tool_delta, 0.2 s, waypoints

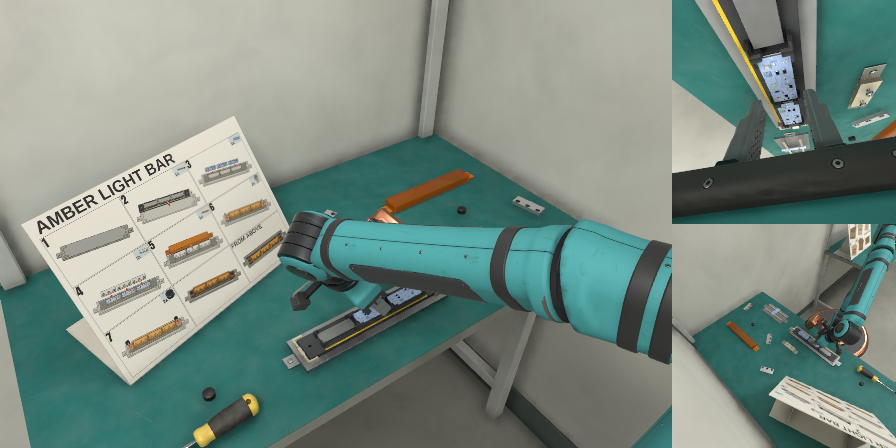R 63 680 630, 45 84 31, -57 0 82, 38. Camera 732, 0 63 78, 100 1 0

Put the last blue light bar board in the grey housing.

R448491494488500481500
